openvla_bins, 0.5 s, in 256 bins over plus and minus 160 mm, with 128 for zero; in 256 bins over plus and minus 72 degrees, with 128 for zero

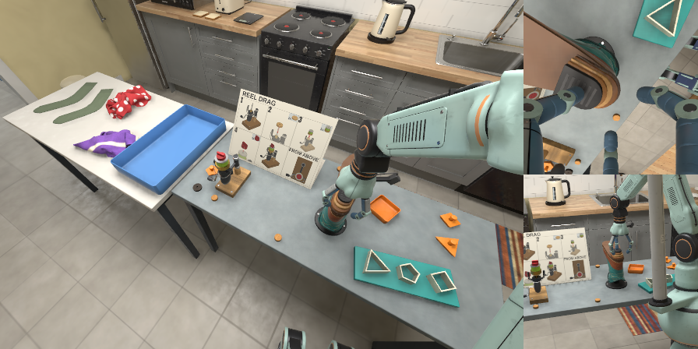R 235 81 618, 1 60 80, -49 69 -52, 69, tips 0 -43 146, 37 21 146, -37 21 146. Base. Camera 1518, 0 -61 -79

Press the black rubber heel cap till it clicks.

129 126 125 128 128 128 151 128 119 128 134 131 128 123 131 128 128 128 128
